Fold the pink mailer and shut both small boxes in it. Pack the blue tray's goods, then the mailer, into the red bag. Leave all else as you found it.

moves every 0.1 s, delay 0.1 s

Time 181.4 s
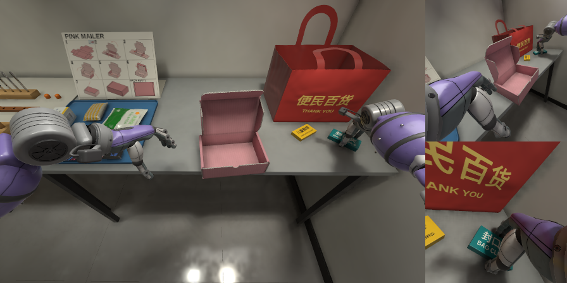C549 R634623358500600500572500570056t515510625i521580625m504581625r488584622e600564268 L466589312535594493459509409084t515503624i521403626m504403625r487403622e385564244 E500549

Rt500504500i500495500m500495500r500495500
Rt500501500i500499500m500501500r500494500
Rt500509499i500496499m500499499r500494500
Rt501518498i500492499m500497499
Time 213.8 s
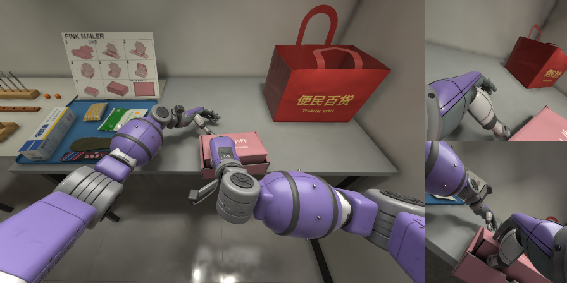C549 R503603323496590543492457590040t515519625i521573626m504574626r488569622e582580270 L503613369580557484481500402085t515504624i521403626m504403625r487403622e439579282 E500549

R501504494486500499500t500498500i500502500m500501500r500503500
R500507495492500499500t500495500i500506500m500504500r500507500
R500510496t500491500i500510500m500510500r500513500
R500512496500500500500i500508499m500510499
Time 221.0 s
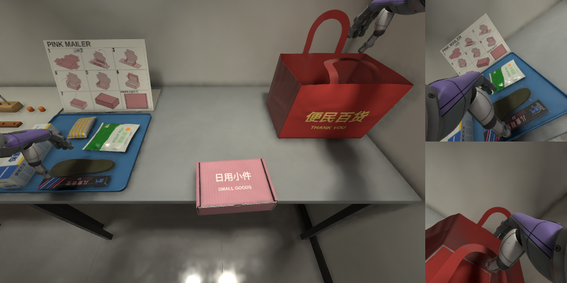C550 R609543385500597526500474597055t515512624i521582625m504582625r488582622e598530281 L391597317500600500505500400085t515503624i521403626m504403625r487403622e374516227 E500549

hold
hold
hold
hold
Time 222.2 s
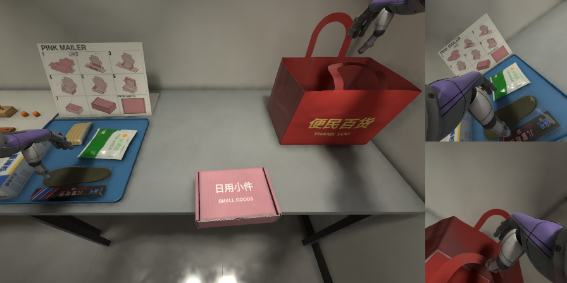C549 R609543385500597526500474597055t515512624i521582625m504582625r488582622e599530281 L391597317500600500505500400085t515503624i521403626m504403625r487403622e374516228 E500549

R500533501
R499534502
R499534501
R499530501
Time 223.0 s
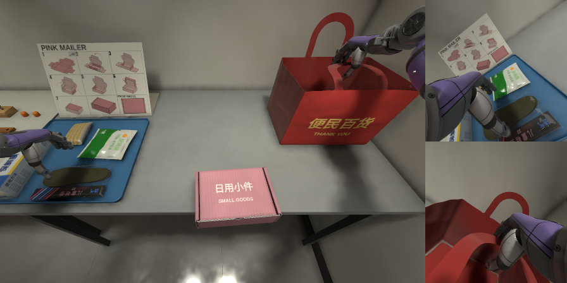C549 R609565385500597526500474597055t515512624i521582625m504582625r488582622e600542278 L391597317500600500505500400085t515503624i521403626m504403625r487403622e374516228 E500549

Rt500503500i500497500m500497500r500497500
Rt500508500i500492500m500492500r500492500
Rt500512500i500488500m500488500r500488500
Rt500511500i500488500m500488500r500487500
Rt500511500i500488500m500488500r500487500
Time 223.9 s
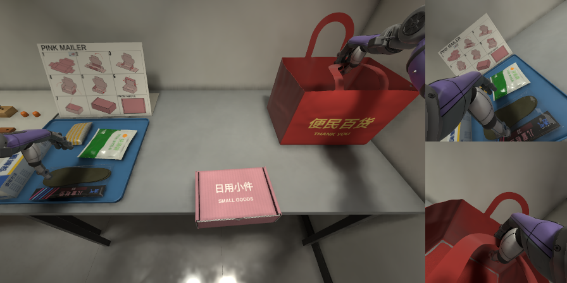C549 R609565385500597526500474597013t515532625i521560626m504560626r488560622e600542278 L391597317500600500505500400085t515503624i521403626m504403625r487403622e374516228 E500549

Rt500504498i500495499m500497499r500493500
Rt500502500i500499500m500499500r500500501
Rr500502500
Rt500499500i500499500r500501500
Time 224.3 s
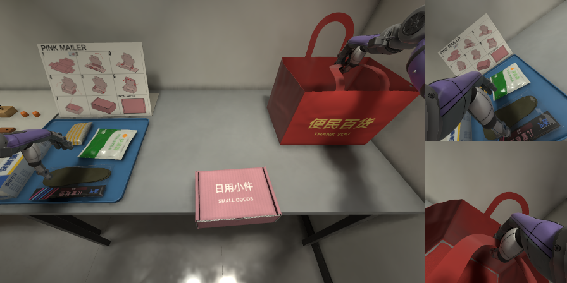C549 R609565385500597526500474597006t515536624i521556625m504558625r487555622e600542278 L391597317500600500505500400085t515503624i521403626m504403625r487403622e374516228 E500549

Rt501505498i500495498m500498499r500494500
Ri500495499m500497499r500493500
Rt500503500i500498500
hold
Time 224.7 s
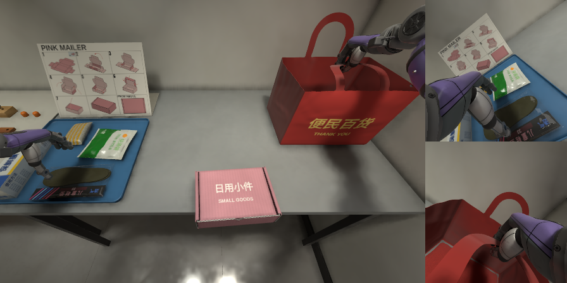C549 R609565385500597526500474597001t516539623i521553624m504556625r487553622e600542278 L391597317500600500505500400085t515503624i521403626m504403625r487403622e374516228 E500549

R500491496t500499500m500501500
R500476490t500499500m500500501r500499500
R500466483
R500465477t500499501
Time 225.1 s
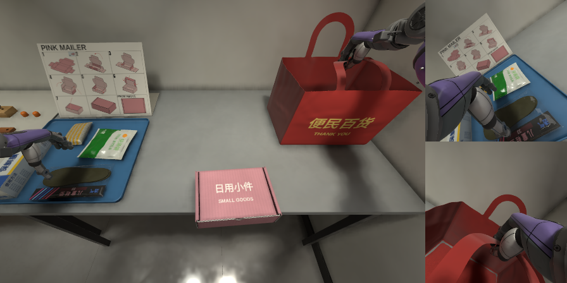C549 R609560383500597526500474597001t516539623i521553625m504556625r487551622e602540277 L391597317500600500505500400085t515503624i521403626m504403625r487403622e374516228 E500549

R500469472e520490479
R500473468e521492476
R500478464r500499500
R500484461
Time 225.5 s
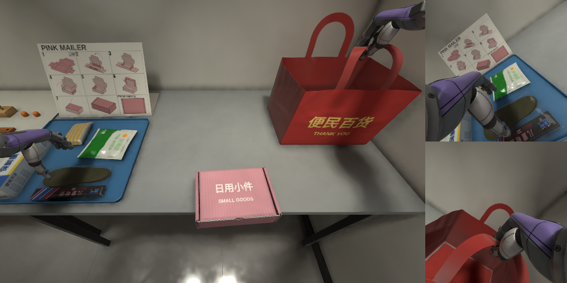C549 R609546372501596526501474596002t515538624i521553625m504555626r488550622e610537268 L391597317500600500505500400085t515503624i521403626m504403625r487403622e374516228 E500549

R500491460499500501500
R501497459
R501502459
R500508460
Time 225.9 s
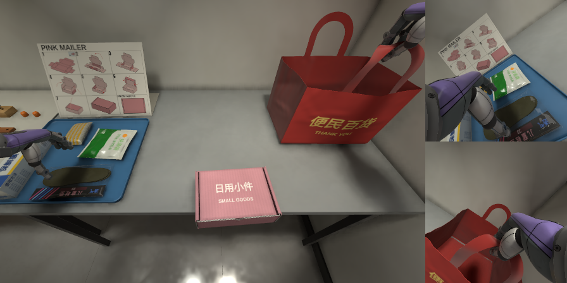C549 R609541354501596526501474596002t515538624i521553625m504555626r488549622e619536253 L391597317500600500505500400085t515503624i521403626m504403625r487403622e374516228 E500549

R500515461t500498500i500505500m500503500r500506500
R500520464
R500515478r500506500
Rr500505500
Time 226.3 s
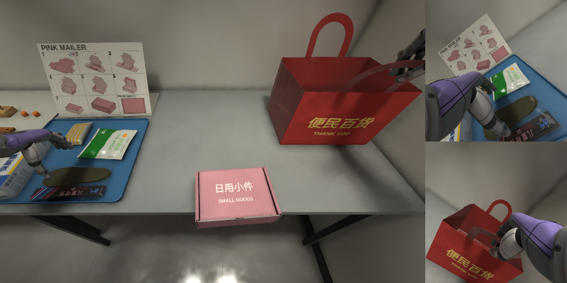C549 R609547338501597526501474596006t515536624i521557625m504557625r488553621e625530232 L391597317500600500505500400085t515503624i521403626m504403625r487403622e374516228 E500549

hold
R500500501500500500500
R500500499
R500502496
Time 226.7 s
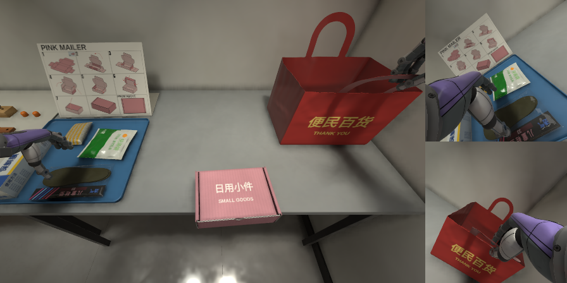C549 R609548336500597526501474597007t515536624i521558625m504558626r487558621e625528229 L391597317500600500505500400085t515503624i521403626m504403625r487403622e374516228 E500549

R500506494
R500517487
R500528480
R500535479
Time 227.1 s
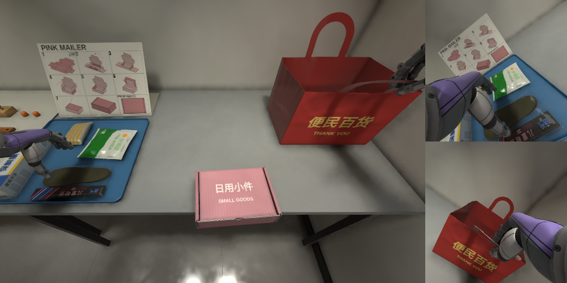C549 R608552333501597526501474597007t515536624i521558625m504558626r487558622e626525225 L391597317500600500505500400085t515503624i521403626m504403625r487403622e374516228 E500549

R500536484
R500524491
R500510497
hold
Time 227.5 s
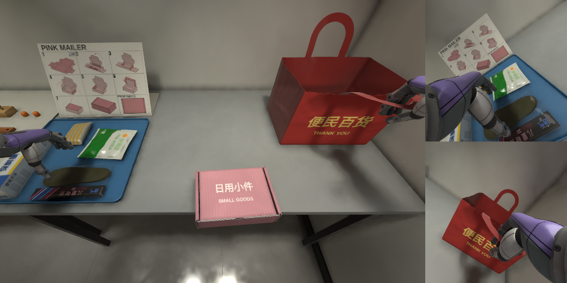C549 R608566326500596526501474596007t515536624i521558625m504558626r487558622e625518217 L391597317500600500505500400085t515503624i521403626m504403625r487403622e374516228 E500549

hold
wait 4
Lt500503499i500496498m500498499r500499500
Lt499514497i500485494m500490497r500494498
Lt500525490i500479490m500479492r501487496
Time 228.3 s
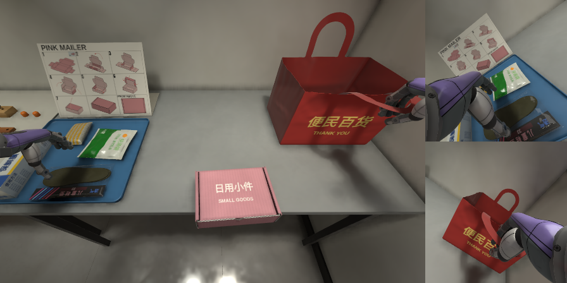C549 R608566326500597526501474597007t515536624i521558625m504558626r487558622e625518217 L391597317500600500505500400086t515504624i521402625m504403625r487403622e374516228 E500549

Lt501526485i500474484m500472486r500476489
Lt503518486i500481487m500481489r500474486
Lt501509491m500488491
Lt498503496r500490493
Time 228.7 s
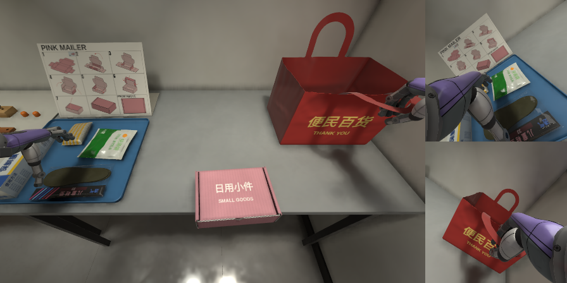C549 R608566326500597526501474597007t515536624i521558625m504558626r487558622e625518217 L391597317500600500505500400095t516533610i521374610m504375612r487379611e374516228 E500549

Lt498501498
Rt500497500i500502500m500502499r500503500 L500501500t499498501i500502502m500502502r500502502
Rt500492500i500508500m500508500r500508500 L501509500t500493507i500508507m500508507r500509508
Rt500487500i500513500m500513500r500510500 L502518500t500489510i500512510m500512510r500512510
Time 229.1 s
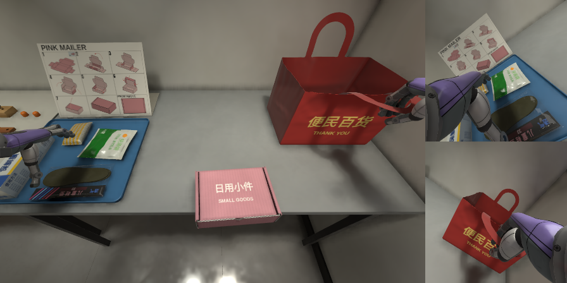C549 R608566326500597526501474597008t515535624i521559625m504559625r487559621e625518217 L391597317500600500505500400095t515536606i521371607m504371609r487370605e374516228 E500549

Rt500484500i500516500m500515500r500514500 L503523501t500490508i500512509m500511509r500511508
Rm500511500r500511500 L503524501t500492505i500506504m500505504
Rr500508500 L503524500t500497502m500501500
L503523500t500496501i500507502m500504500
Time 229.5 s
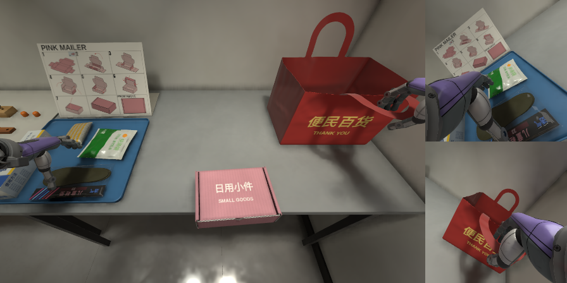C549 R608566326500597526501474597041t515519624i521575625m504575625r487574622e625518217 L392606318500600500505500400095t515524617i521384618m504383619r487383616e373524229 E500549

Rr500501500 L503523500t500505497i500502501m500502501
L503523501t500501499
L502519501t500495502m500499500
L501513500t501483506i500506502m500504501
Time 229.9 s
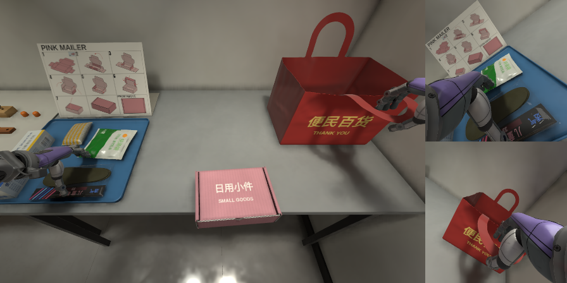C549 R608566326500597526501474597045t515517624i521577625m504577625r487577622e625518217 L393616318500600500505500400095t515524616i521386619m504385620r487384616e373533230 E500549

L500510499t501500500i500499500m501500500
R500498499 L500509500t500499500i500501500m500501500
R500485496 L500509500t500508497i500497499m500498500
R500470492 L500509500t500505498
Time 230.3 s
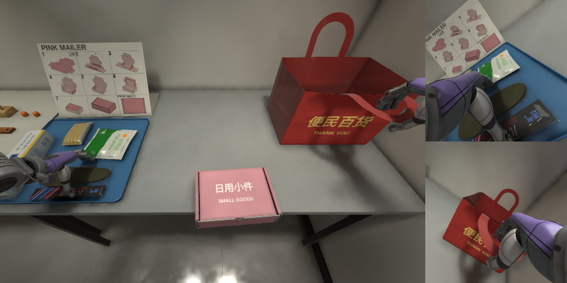C549 R608566326500597526501474597045t515517624i521577625m504577625r487577622e625518217 L393621318500600500505500400095t515517619i521387619m504386620r487384616e374538230 E500549

R499463490 L500506500t500505498
R500463490 Li500499500
R500476494
hold
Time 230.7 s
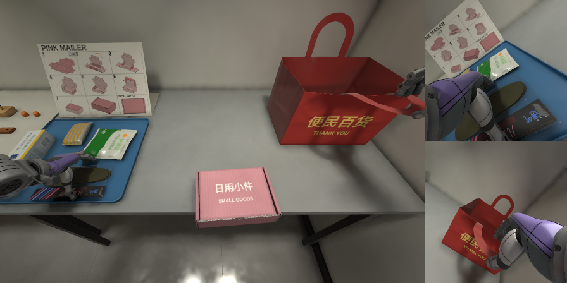C549 R608551322501596526501474596045t515517624i521577625m504577625r487577622e624514213 L393623318500600500505500400095t515523617i521385619m504385620r487384616e374540231 E500549

Lt501500500
Lt501499500m500499500
R499500500
Lt502499500
Lt503499500
hold
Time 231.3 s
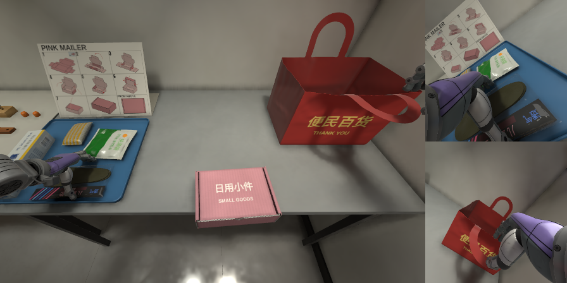C549 R608549321500597526501474597045t515517624i521577625m504577625r487577622e624514212 L393623318500600500505500400095t516522617i521385619m504384620r487384616e374540231 E500549

hold
hold
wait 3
R487494487492498502500e501504501 Lt499497502i500505503m500504503r500504503
R474489474485497504500 Lt498492506i500511506m500510506r500510505
